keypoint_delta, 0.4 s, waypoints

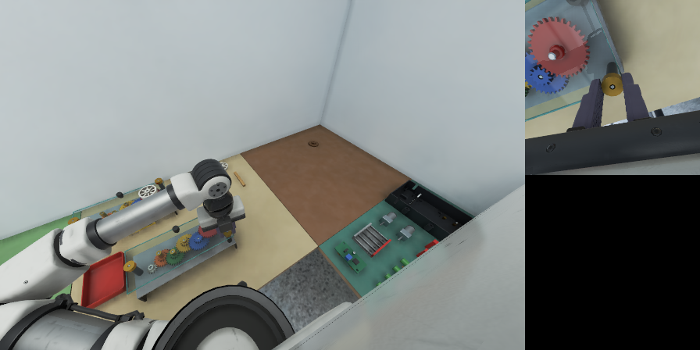R -104 483 249, 0 100 0, 93 0 38, 24. Base. Camera 593, 0 71 71, 100 0 0

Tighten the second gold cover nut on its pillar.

R500499500521500516479500482 B500500500
